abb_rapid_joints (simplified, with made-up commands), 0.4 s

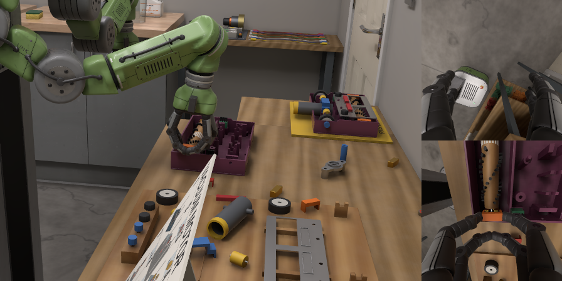R joints -21 -31 72 69 115 157 138, 377 -67 57, -12 1 -99, 99 -5 -12, 28, tips 19 -21 146, 18 23 146, -18 5 140, -18 -5 140. L joints 88 -39 78 69 127 139 -118, 90 529 57, 0 0 -100, 92 39 0, 126, tips 18 74 147, 18 -74 147, -18 -74 147, -18 74 147. Torso joints 699. Base. Camera 518 -1261 524, -7 93 -35, 99 9 4
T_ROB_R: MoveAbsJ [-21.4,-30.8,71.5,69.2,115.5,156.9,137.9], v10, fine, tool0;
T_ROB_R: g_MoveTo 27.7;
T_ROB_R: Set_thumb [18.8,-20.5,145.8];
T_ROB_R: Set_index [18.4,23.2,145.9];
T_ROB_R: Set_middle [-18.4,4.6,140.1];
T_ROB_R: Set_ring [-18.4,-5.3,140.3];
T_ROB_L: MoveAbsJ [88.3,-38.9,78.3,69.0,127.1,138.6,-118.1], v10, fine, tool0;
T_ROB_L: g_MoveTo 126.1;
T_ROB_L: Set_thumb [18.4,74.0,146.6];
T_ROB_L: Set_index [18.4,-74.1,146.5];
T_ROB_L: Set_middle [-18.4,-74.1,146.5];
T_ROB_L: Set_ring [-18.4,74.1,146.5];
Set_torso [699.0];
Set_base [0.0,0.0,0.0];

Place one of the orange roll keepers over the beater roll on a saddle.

T_ROB_R: MoveAbsJ [-21.5,-32.3,73.2,68.5,117.2,154.9,139.6], v20, fine, tool0;
T_ROB_R: g_MoveTo 13.1;
T_ROB_R: Set_thumb [18.7,11.2,130.3];
T_ROB_R: Set_index [18.4,-20.3,121.7];
T_ROB_R: Set_middle [-18.4,-17.4,125.9];
T_ROB_R: Set_ring [-18.4,17.0,126.1];
Set_base [-0.1,-0.1,0.0];
